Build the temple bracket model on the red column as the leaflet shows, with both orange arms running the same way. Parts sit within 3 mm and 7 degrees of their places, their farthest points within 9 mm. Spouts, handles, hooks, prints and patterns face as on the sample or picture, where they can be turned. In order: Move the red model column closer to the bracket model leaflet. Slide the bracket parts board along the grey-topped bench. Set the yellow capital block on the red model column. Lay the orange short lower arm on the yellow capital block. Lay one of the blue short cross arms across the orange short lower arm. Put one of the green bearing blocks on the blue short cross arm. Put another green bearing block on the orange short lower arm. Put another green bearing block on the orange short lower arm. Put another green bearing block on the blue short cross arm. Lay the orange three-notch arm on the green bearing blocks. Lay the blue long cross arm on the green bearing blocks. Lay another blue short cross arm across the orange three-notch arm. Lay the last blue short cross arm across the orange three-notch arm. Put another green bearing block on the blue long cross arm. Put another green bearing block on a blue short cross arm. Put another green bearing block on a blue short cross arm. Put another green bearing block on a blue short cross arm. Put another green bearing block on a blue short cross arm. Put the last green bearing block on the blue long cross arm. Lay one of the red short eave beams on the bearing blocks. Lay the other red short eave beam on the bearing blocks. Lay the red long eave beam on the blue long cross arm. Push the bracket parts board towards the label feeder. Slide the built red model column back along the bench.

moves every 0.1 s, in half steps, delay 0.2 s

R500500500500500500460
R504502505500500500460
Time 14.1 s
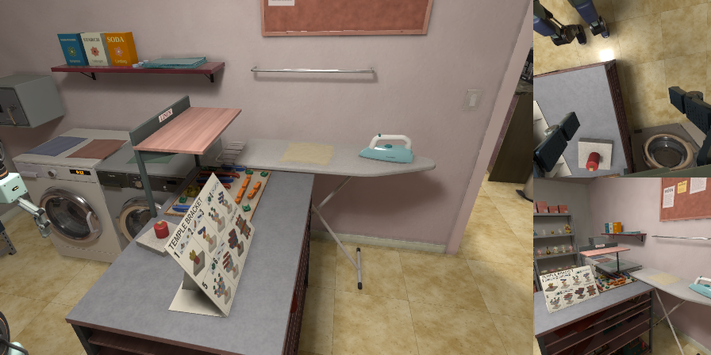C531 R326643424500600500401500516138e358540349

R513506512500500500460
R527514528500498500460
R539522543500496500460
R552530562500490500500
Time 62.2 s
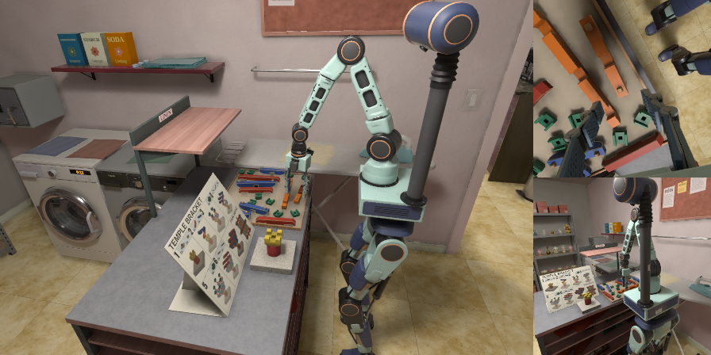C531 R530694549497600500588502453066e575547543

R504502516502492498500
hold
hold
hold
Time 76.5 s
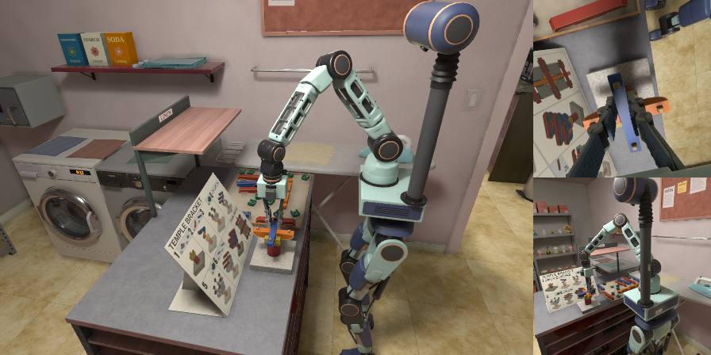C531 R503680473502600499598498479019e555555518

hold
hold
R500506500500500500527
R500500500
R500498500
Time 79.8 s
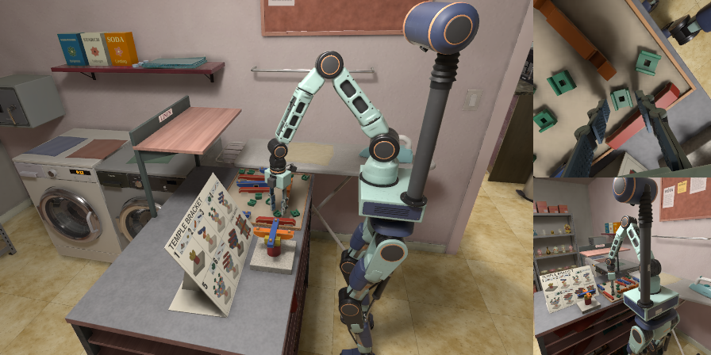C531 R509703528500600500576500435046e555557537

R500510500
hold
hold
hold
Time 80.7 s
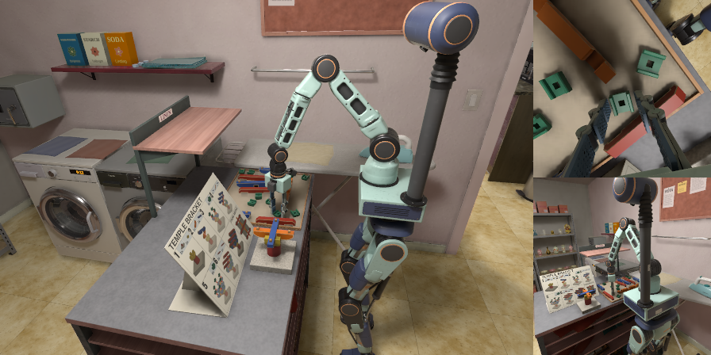C531 R509706528500600500576500435038e551560536

hold
R500498500
R500488500
R500472498
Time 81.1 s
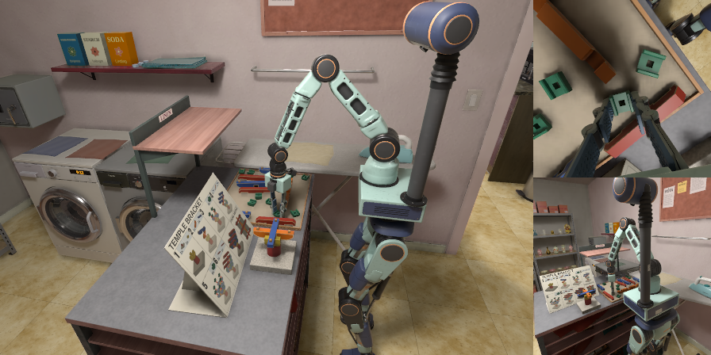C531 R509706528500600500576500435031e551560537

R500448490500498500500
R498430474500496500500
R494416446500490498500
R490412420500484498500
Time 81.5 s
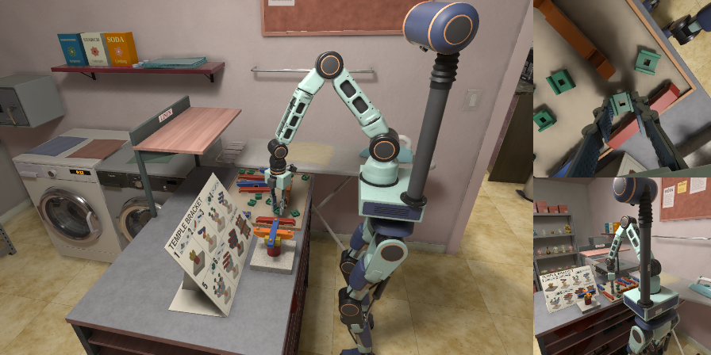C531 R508700527499600500577501436031e556556536

R488416402500480498500
R487424390500478500500
R485432386500478500500
R485440384500478498500
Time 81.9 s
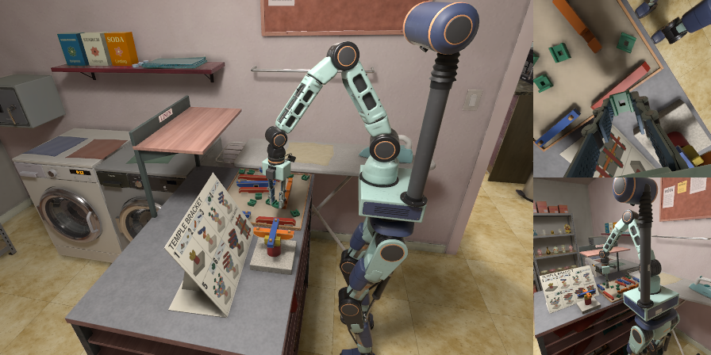C531 R506682512500600500583500444031e566549530

R483448380498478498500
R483458376498478500500
R485474374498478500500
R485492378498478500500
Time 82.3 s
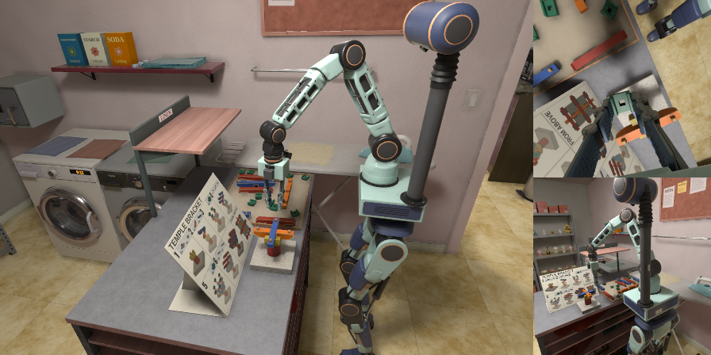C531 R504669490500600501590500457031e566548522

R485514394498480500500
R488530420498486502500
R492532448498490502500
R496524472
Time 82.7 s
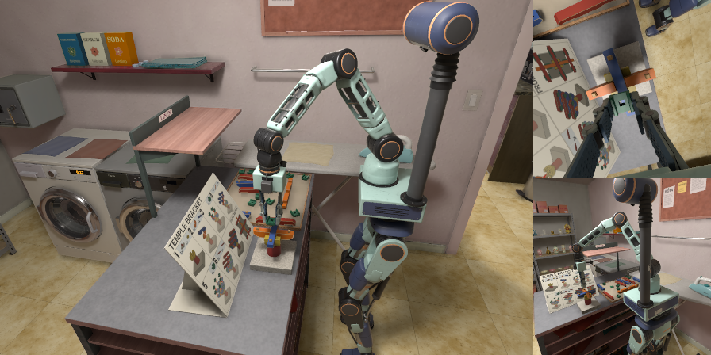C531 R500666461501600501597499474031e557554512

R498512490498498500500
R500504498500498500500
hold
R500500500
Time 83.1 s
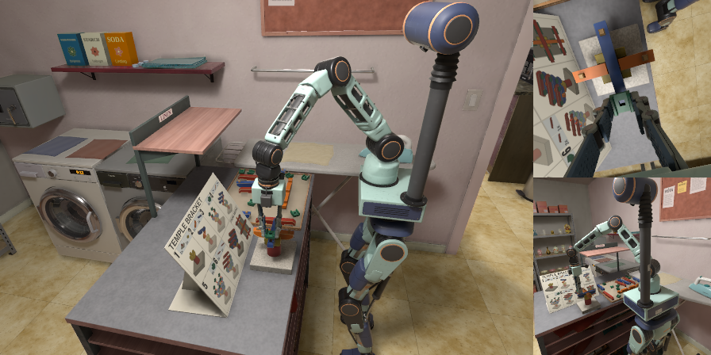C531 R499671453501600500598500479031e552558508

hold
R500506500
R500514500
R500516500
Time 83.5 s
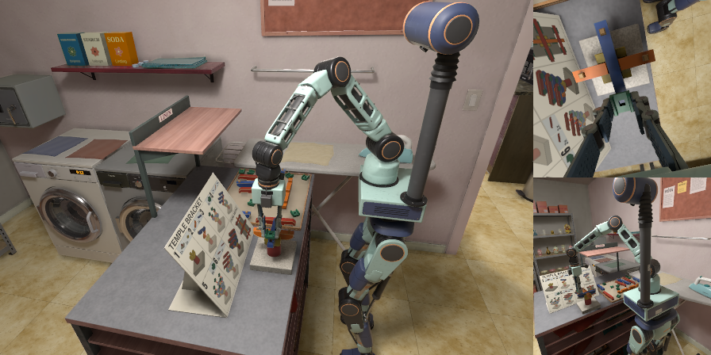C531 R499671453500600501598500479031e552558508

R500514500e492506504
R500510500
R500506500
R500504500
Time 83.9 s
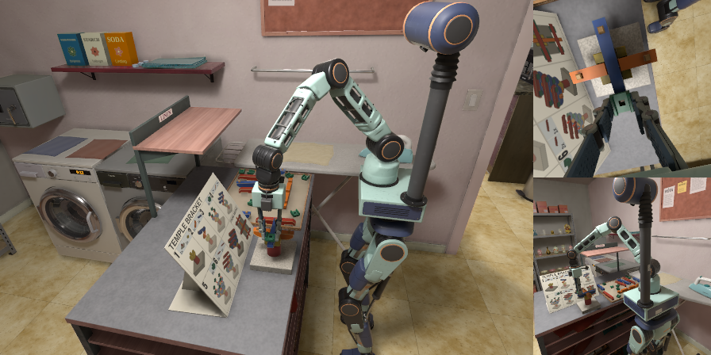C531 R499675453500600501598500479031e551560508

hold
hold
hold
R500500502500500500512
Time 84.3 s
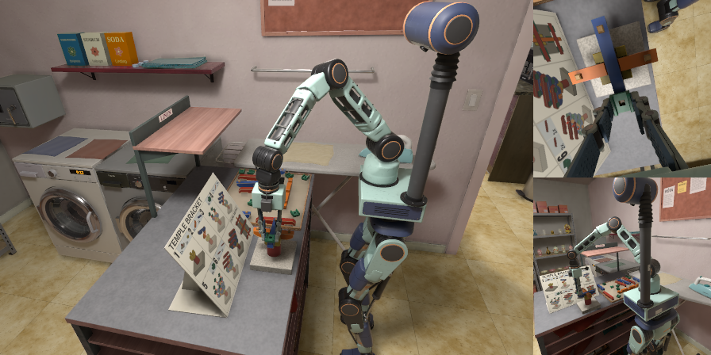C531 R499675453500600501598500479031e550560508

hold
hold
hold
hold
hold
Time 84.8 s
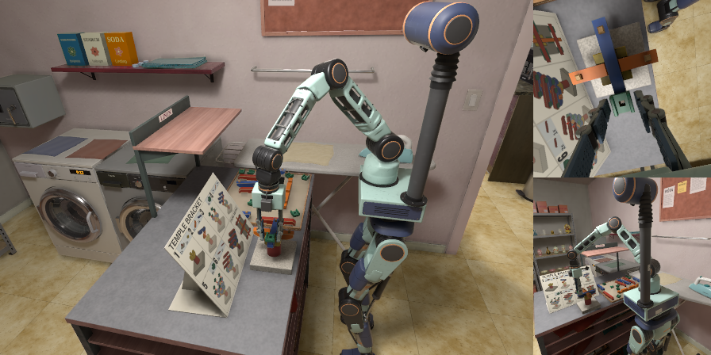C531 R499675453500600501598500479043e550560508

R500492500
R500482500
R502468504
R504454510500502500500
R510456528500506500500
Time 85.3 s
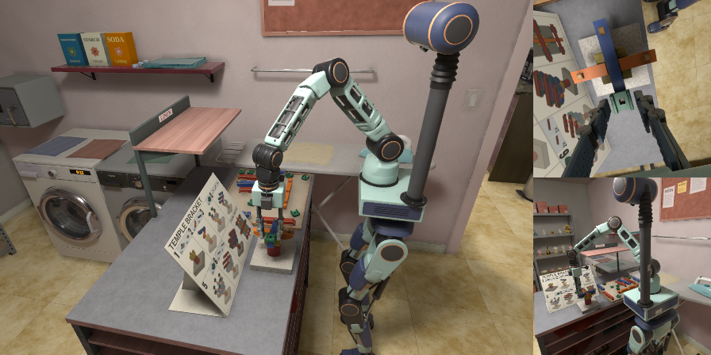C531 R499672453500600501598500480043e551559508

R520472552500512500500
R528494572500520500500
R532512586500528500500
R532526590500534500500
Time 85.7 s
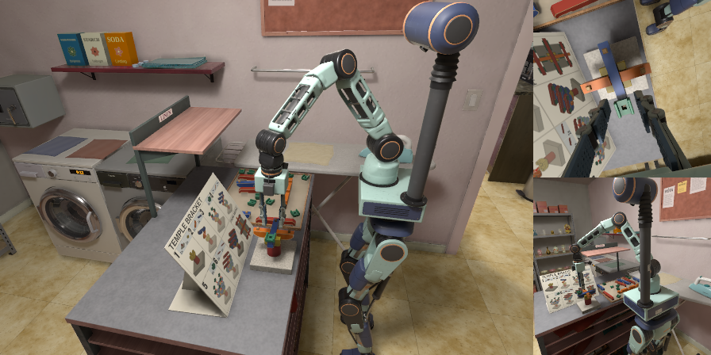C531 R502665461500600500596500473043e558554513

R532534590502536500500
R530538586502536498500
R530540584500536498500
R530542586500536500500
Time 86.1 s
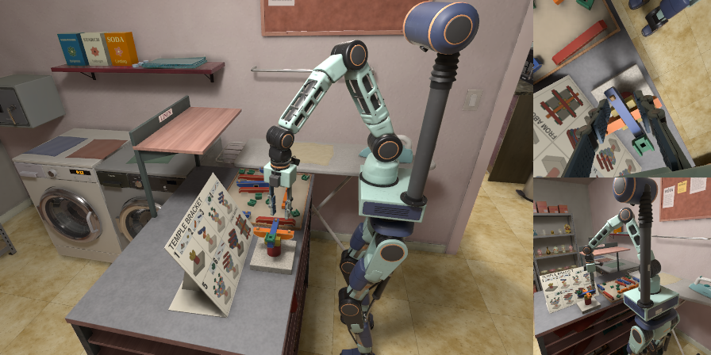C531 R509671481500600500586501450043e567548519

R530542586500536500500
R530542584500536500500
R530542586502536500500
R530542584502536500500
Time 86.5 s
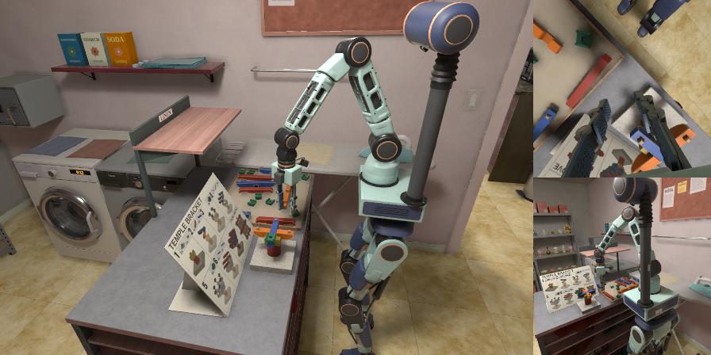C531 R516680499500600500569500428043e571546523

R530544582500536500500
R530544580500534500500
R526538572500530500500
R522530558502526500500
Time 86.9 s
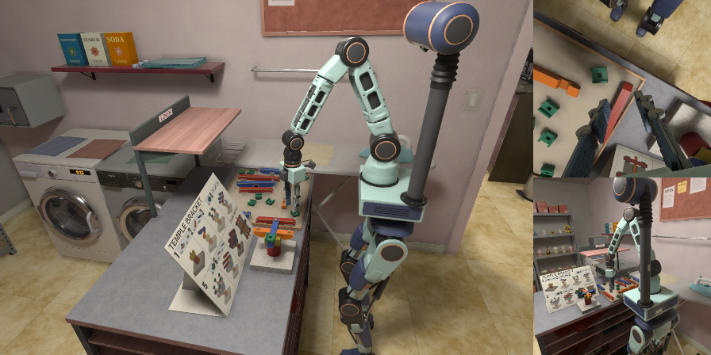C531 R523689517500600499547500412043e571546527

R512520538502516500500
R506510520502508500500
hold
hold
